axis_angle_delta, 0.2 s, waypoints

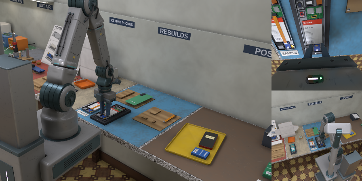R 382 16 40, 0 -1 -100, -14 -99 1, 28. Base. Camera -716 -830 771, 78 48 -40, 53 -85 3

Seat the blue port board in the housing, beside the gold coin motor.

position: 0.0 0.0 0.0; rotation: 0.93 0.37 0.00 0.5; gripper: 0.0
